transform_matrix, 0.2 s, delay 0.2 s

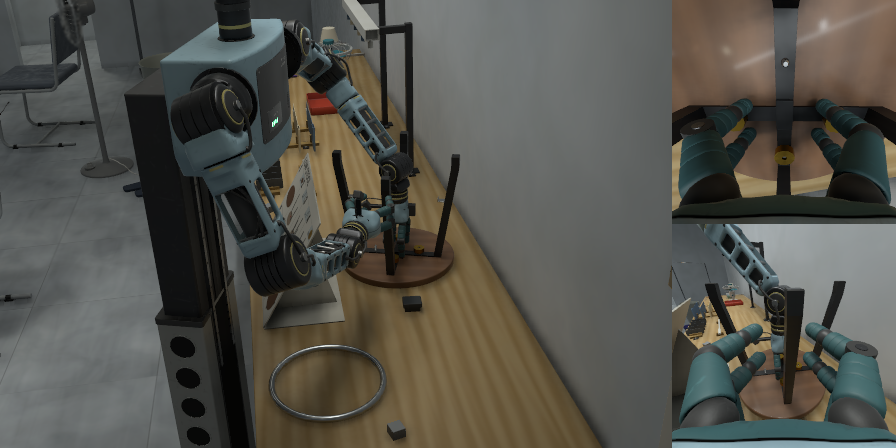R 263 229 250, 16 99 0, 99 -16 0, 44, tips 18 -30 131, 19 30 131, -19 30 131, -19 -30 131. L 286 418 44, 0 -1 -100, 3 100 -1, 65, tips 19 41 131, 19 -41 131, -19 -41 131, -19 40 131. Base. Camera 531 -1342 1025, -20 87 -46, 98 20 -5
right matrix: 0.001 0.987 0.162 0.263 0.000 -0.162 0.987 0.229 1.000 -0.001 0.000 0.250; gripper: 0.044; thumb: 0.018 -0.030 0.131; index: 0.019 0.030 0.131; middle: -0.019 0.030 0.131; ring: -0.019 -0.030 0.131
left matrix: -1.000 0.029 -0.001 0.286 0.029 1.000 -0.008 0.418 0.000 -0.008 -1.000 0.044; gripper: 0.065; thumb: 0.019 0.041 0.131; index: 0.019 -0.041 0.131; middle: -0.019 -0.041 0.131; ring: -0.019 0.040 0.131
base: 0.000 0.000 0.000

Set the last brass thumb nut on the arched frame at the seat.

right thumb: 0.018 -0.029 0.131; middle: -0.019 0.031 0.131
left matrix: -1.000 0.028 0.000 0.286 0.028 1.000 -0.006 0.418 0.000 -0.006 -1.000 0.039; gripper: 0.085; thumb: 0.019 0.051 0.131; index: 0.019 -0.051 0.131; middle: -0.019 -0.051 0.131; ring: -0.019 0.050 0.131
